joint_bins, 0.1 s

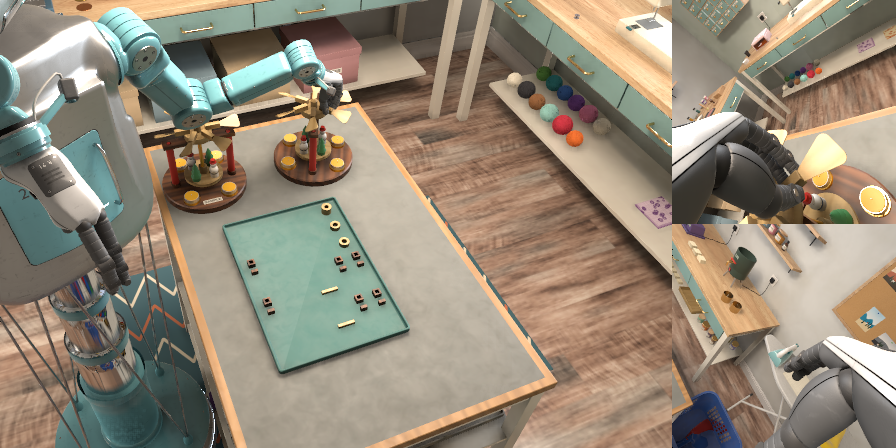R joints 112 29 -68 102 78 -109 73, 440 -115 615, 0 0 -100, 100 -8 0, 96, tips 15 -12 123, 21 106 124, 4 106 125. L joints -16 26 65 96 2 -83 39, 105 731 200, -2 1 -100, 13 -99 -1, 8, tips 15 -35 124, 24 -58 125, 6 -57 125. Torso joints 558. Base. Camera 966 -324 1208, -42 54 -73, 76 65 4

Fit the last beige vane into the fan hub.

128 128 128 128 128 128 128 255 128 128 128 128 128 128 128 128 128 128 129 127 127 127 127 128 0 128 128 128 128 128 128 128 128 128 128 128 128 128
